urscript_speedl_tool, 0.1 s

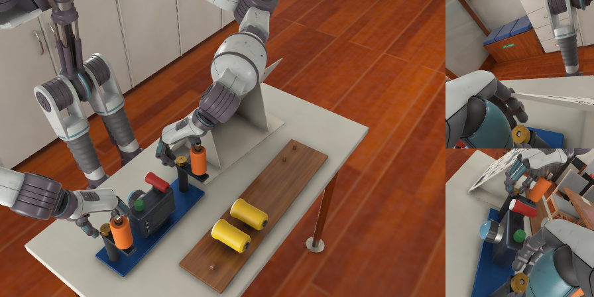R -304 930 666, 0 100 0, 84 0 55, 34, tips 22 31 153, 34 84 154, 9 85 155. L -126 928 908, 0 100 0, 100 0 5, 33, tips 21 -31 153, 34 -84 155, 9 -85 155. Base. Camera 1080, 0 70 71, 100 0 0

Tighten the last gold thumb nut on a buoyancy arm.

speedl(in_tool([0.000, 0.000, 0.000, 0.00, 0.00, -0.63]), a=5) # right
rq_move(182) # right
set_thumb([0.000, 0.000, 0.000]) # right
set_index([0.000, 0.000, 0.000]) # right
set_middle([0.000, 0.000, 0.000]) # right
speedl(in_tool([0.000, 0.000, 0.000, 0.00, 0.00, -0.74]), a=5) # left
rq_move(184) # left
set_thumb([0.000, 0.000, 0.000]) # left
set_index([0.000, 0.000, 0.000]) # left
set_middle([0.000, 0.000, 0.000]) # left
set_base([0.000, 0.000, 0.00])
